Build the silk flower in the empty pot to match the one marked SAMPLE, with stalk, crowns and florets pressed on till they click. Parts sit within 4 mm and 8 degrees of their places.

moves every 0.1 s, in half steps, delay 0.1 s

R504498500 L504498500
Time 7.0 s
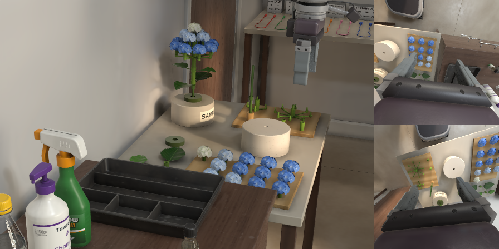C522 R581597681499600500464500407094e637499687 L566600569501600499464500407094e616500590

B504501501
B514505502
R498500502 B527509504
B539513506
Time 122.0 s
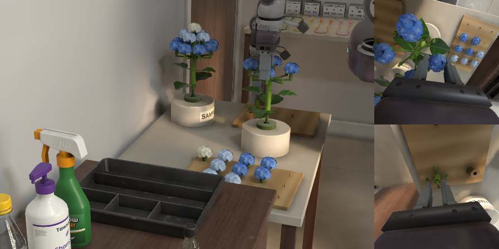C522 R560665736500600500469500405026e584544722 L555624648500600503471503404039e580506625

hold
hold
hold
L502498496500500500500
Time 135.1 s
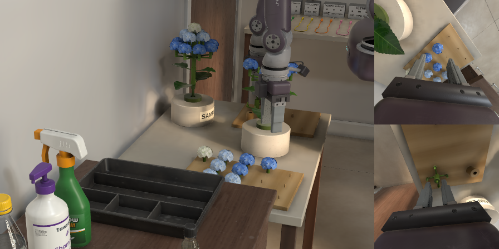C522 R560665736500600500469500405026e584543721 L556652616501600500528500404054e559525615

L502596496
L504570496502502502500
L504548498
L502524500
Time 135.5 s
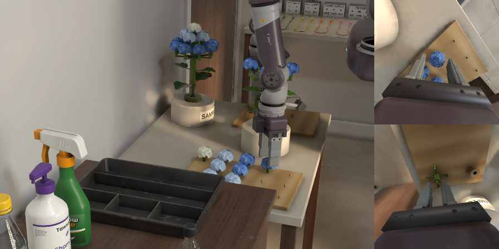C522 R560665736500600500469500405026e584543721 L556674615501600500526500403054e551547618

hold
hold
L502500498500500502460
L502500498500500502460
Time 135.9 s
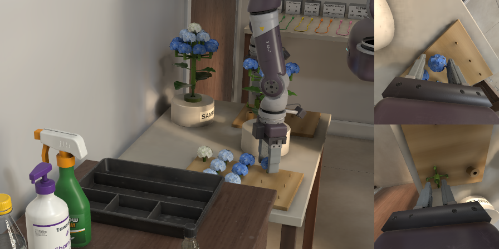C522 R560665736500600500469500405026e584543721 L556677616500600500526500403054e550550618

L502498498500500500460
L500498498500500500490
L500500498500500500490
L500500498500500500490
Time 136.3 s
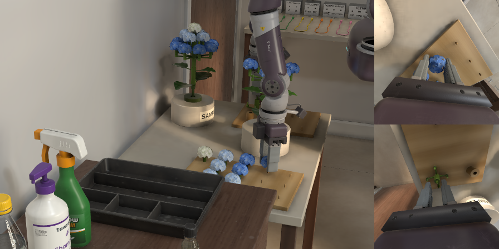C522 R560665736500600500469500405026e584543721 L556677615500600500526500403039e550550618

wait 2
L502496498
L502482500
L502462500
L500434500
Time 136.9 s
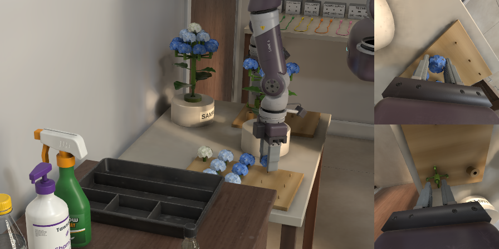C522 R560665736500600500469500405026e584543721 L556675615500600500526500403039e551549618

L500410500500498500500
L502394502
L501384508500498498500
L501380514500496498500
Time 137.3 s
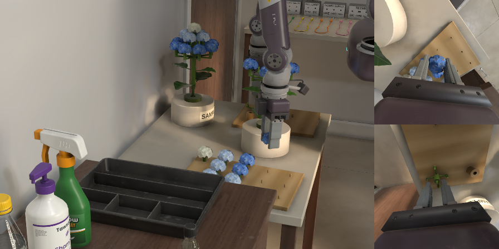C522 R560665736500600500469500405026e584543721 L556657616499600500527501404039e556530616

L500382520
L499388530500496498500
L500392540500496498500
L499408550500496498500
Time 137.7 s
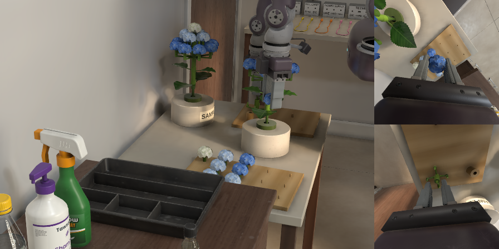C522 R560665736500600500469500405026e584544721 L556631620499600500529501404039e572506614

L498422556500496498500
L498436562500496498500
Re502500500 L497448568e522480520
L498462578502496498500
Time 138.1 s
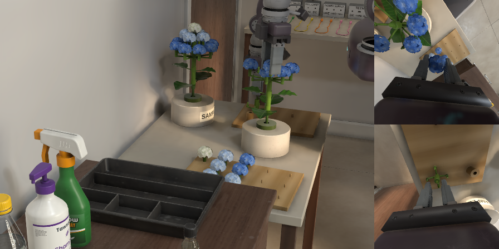C522 R560665736500600500469500405026e584544721 L555614632499600500532500405039e585496614

L499472590
L498486602502496500500
L497498612502496500500
L498508604
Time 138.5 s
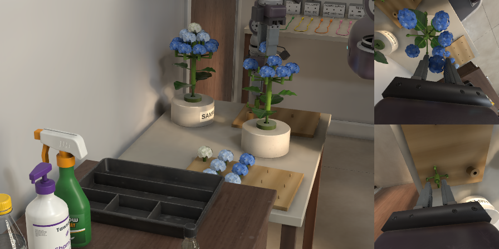C522 R560665736500600500469500405026e584544721 L554608652499600499535499406039e586496622

L499516590502498500500
L499520566
L500524542
L500526522
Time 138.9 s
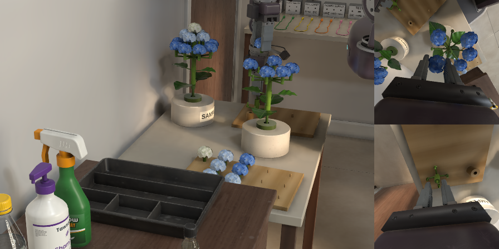C522 R560665736500600500469500405026e584544721 L553611671500600499537499407039e584503634

L501524508
L500514500
L500504498
hold
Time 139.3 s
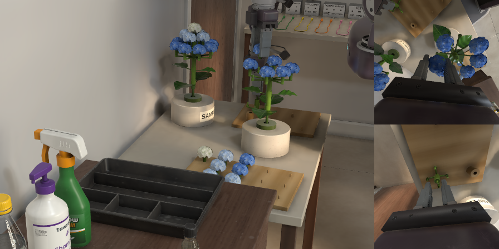C522 R560665736500600500469500405026e584544721 L553616674499600500537500407039e582507638

hold
L500508496506500503500
L498518496510498505500
L498522496
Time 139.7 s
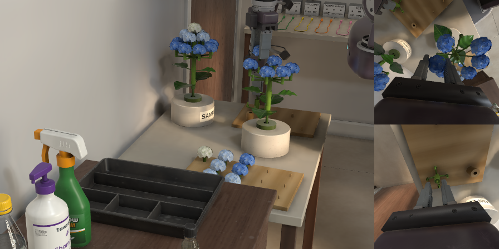C522 R560665736500600500469500405026e584544721 L552617674498600502537503407039e582507638

L500524496
L502520498
L502516498
hold
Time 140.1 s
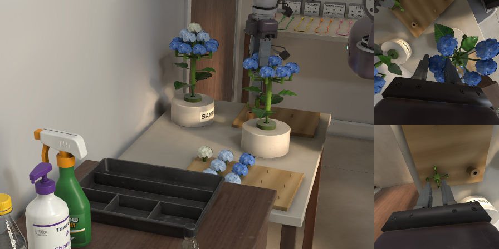C522 R560665736500600500469500405026e584544721 L552622674497600504537504407039e581510639

hold
hold
hold
L502504498
L500510498
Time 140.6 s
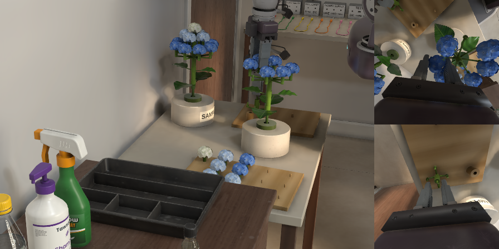C522 R560665736500600500469500405026e584544721 L552623674497600504537505407039e581510639

L500514496
L502520496
L502520496
L503516494
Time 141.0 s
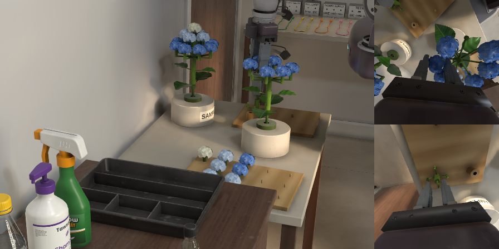C522 R561665736500600500469500405026e584544721 L552624675497600505537505407039e580511640

L503508494
L503498494
hold
L502498496
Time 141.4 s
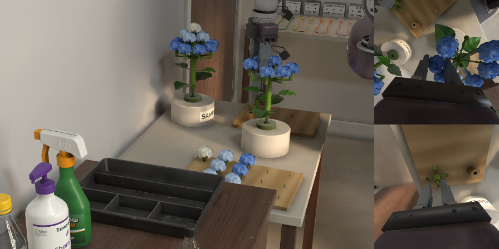C522 R560665736500600500469500405026e584544721 L552624674497600505537506407039e580511640

hold
hold
L500498496498500500515
hold
hold
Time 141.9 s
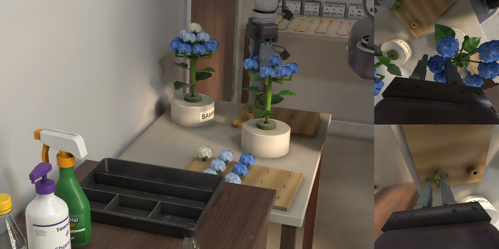C522 R560665736500600500469500405026e584544721 L552624674497600505537506407054e580511640

hold
L502498498
hold
L502494496
L500478496
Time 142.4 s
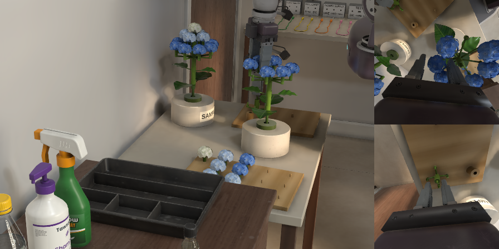C522 R560665736500600500469500405026e584544721 L552624674497600504537505407054e580511640

L500460498
L502452498
L502452496500502498500
L497462486500504498500
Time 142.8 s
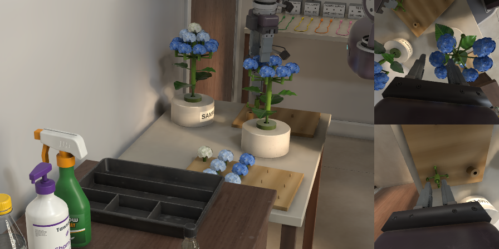C522 R560665736500600500469500405026e584544721 L552617674497600504537505407054e583507637

L495476469498508500500
L491484449496514500500
L487488428496522498500
L483494404496534498500
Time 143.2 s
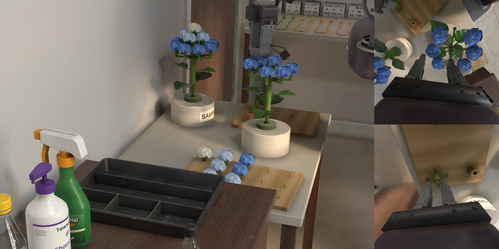C522 R560665736500600500469500405026e584544721 L551611668498600503531504405054e584502631

L479500389494542499500
L480506398494542499500
L483512410496542500500
L486522422498540502500
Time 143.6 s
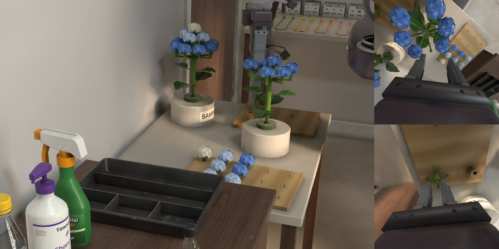C522 R560665736500600500469500405026e584544721 L547611647500600501503501400054e581499621

L488536435498538502500
L490550441498540502500
L489564449498542502500
L491586453498550502500
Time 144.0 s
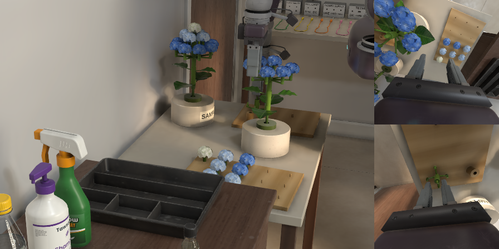C522 R560665736500600500469500405026e584544721 L544619632500600501473501404054e575501616

L492604457498556502500
L495614465500556502500
L496616476500552502500
L500614482500546502500
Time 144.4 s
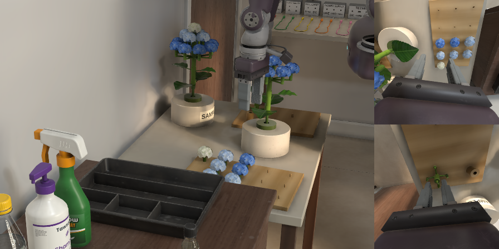C522 R560665736500600500469500405026e584544721 L542640623501600500438501422054e561516616

L501602490500538502500
L503582494500526502500
L502558496502516502500
L502528498502508502500
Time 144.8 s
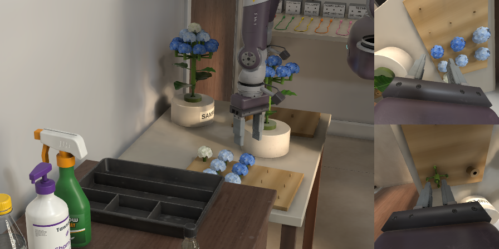C522 R560665736500600500469500405026e584543721 L542663621501600500418501443054e552537618

hold
hold
hold
hold
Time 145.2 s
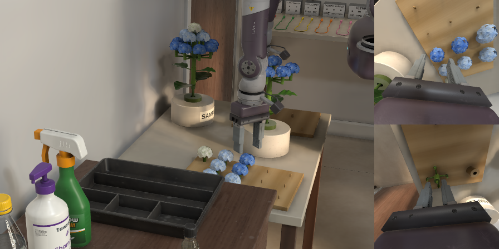C522 R560665736500600500469500405026e584543721 L542666621500600500416500446054e550540619

hold
L500512498500500500500
L500526496
L500534496
L502538498
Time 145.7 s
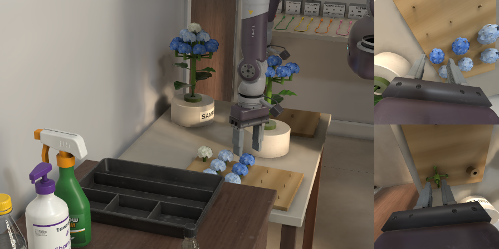C522 R560665736500600500469500405026e584544721 L542669621500600500416500446054e550543619

L502532498
L502522498
L502510498
hold
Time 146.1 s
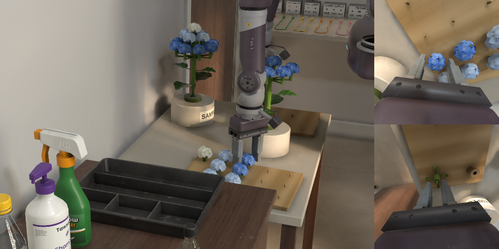C522 R560665736500600500469500405026e584543721 L542677620500600500416500446054e548550619

hold
L500498500500502500460
L500498500500502500460
L500498498500500500460
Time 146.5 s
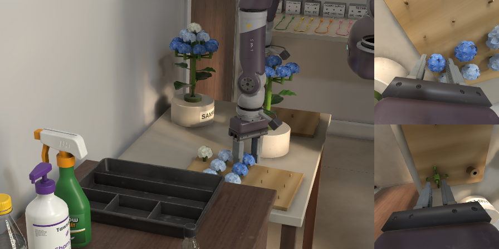C522 R560665736500600500469500405026e584544721 L542677621500600500416500446039e548550619

L500498498500500500490
L502498498500500502490
L502500500500500502490
L502500500500500500500
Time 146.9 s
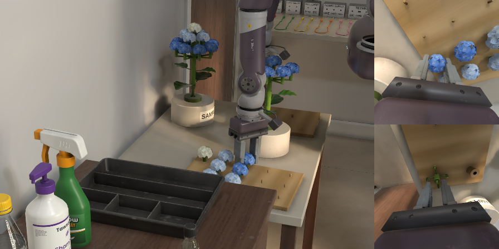C522 R560665736500600500469500405026e584544721 L542677620500600500416500446039e548550619

hold
L500494498
L502478498
L502460500
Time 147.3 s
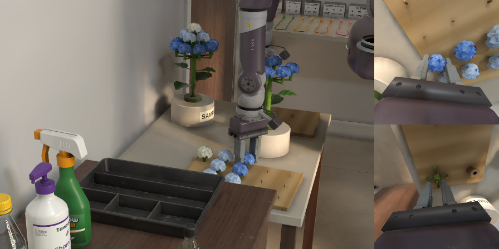C522 R560665736500600500469500405026e584544721 L542676620500600500416500446039e548550619

L502446500
L500440500
L495444506
L488448515
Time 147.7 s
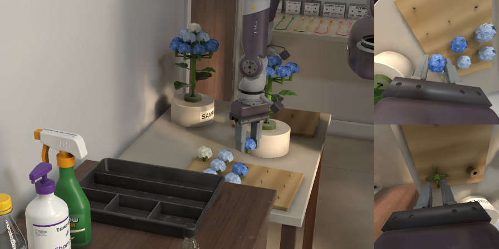C522 R560665736500600500469500405026e584544721 L542664621500600500416500446039e551540618

L475442530
L464434543
L456422554500498500500
L458418560
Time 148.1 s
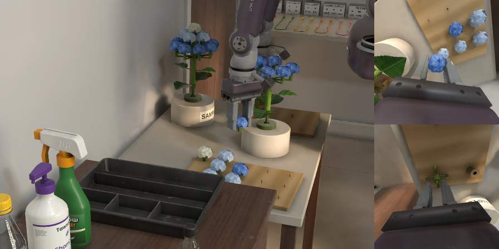C522 R560665736500600500469500405026e584544721 L535651628500600500416499446039e555529620

L470420557
L489424551
L507430547
L524432543
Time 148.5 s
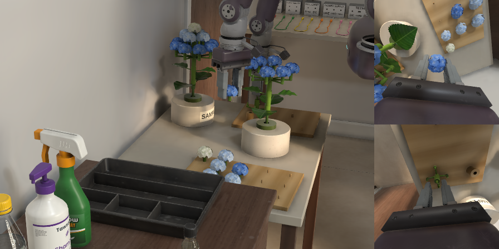C522 R560665736500600500469500405026e584544721 L530633640499600499416499445039e561518623

L540430540502498498500
L552430539
L555440534
L551452529
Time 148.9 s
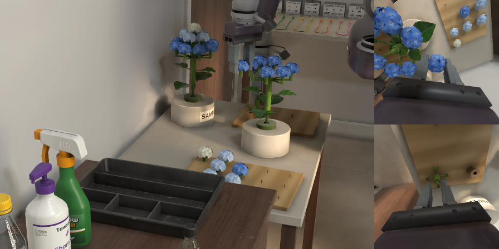C522 R560665736500600500469500405026e584544721 L539619649499600500417499444039e572507625

L540472522
L527490515
L515506508
L506516503
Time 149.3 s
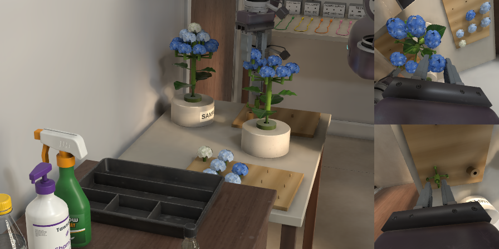C522 R560665736500600500469500405026e584544721 L546614654499600500417500444039e579502626

L502512498
L502502498500500500500
hold
hold
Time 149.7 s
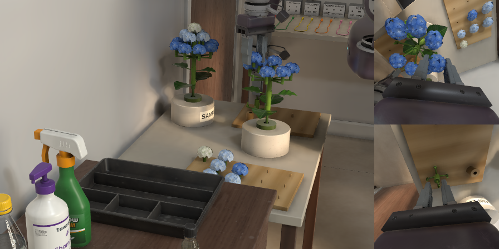C522 R560665736500600500469500405026e584544721 L546616654500600500417500445039e579504627

L502510496498500504500
L502518498493500507500
L502520500
L502520498
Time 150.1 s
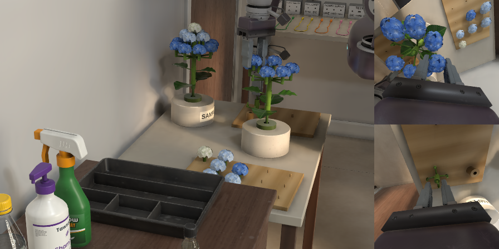C522 R560665736500600500469500405026e584544721 L546619654497600497417496445039e579505628

L500518496
L500516498
L502508498
hold
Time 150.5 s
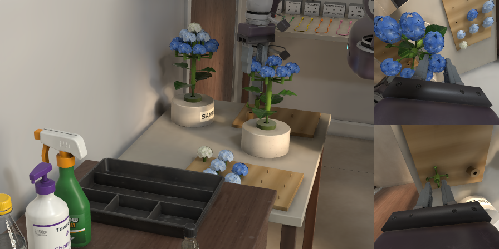C522 R560665736500600500469500405026e584544721 L546623654497600497417496445039e577507630

hold
L502504498
L502510498
L502514496
L502518496
